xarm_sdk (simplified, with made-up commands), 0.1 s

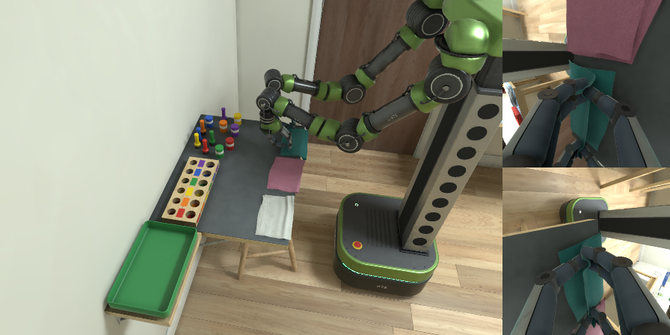R 545 -69 32, -64 0 -77, -77 0 64, 0, tips 0 -5 145, 12 1 146, -12 6 147. L 545 74 32, -64 0 -77, 77 0 -64, 0, tips 0 5 146, 12 -6 148, -12 -3 146. Base. Camera 466 1283 1045, 14 -71 -69, -98 -19 0
right.set_servo_cartesian([544.7, -69.2, 31.6, 139.9, -0.1, -90.0])
right.set_gripper_position(0)
right.move_thumb(0.0, -5.3, 144.6)
right.move_index(11.5, 0.8, 145.9)
right.move_middle(-11.5, 6.3, 147.1)
left.set_servo_cartesian([544.8, 74.4, 31.9, -140.0, 0.1, 89.8])
left.set_gripper_position(0)
left.move_thumb(0.0, 4.6, 145.7)
left.move_index(11.5, -6.0, 148.1)
left.move_middle(-11.5, -2.7, 146.3)
base.move(0.0, 0.0, 0.0)

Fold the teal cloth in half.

right.set_servo_cartesian([544.9, -67.3, 31.8, 140.0, -0.1, -90.0])
right.move_thumb(0.0, 23.8, 125.5)
right.move_index(11.5, -21.2, 132.8)
right.move_middle(-11.5, -18.0, 133.7)
left.set_servo_cartesian([544.9, 76.2, 31.8, -140.0, 0.1, 89.8])
left.move_thumb(0.0, -26.6, 125.2)
left.move_index(11.5, 22.1, 131.9)
left.move_middle(-11.5, 20.4, 132.6)
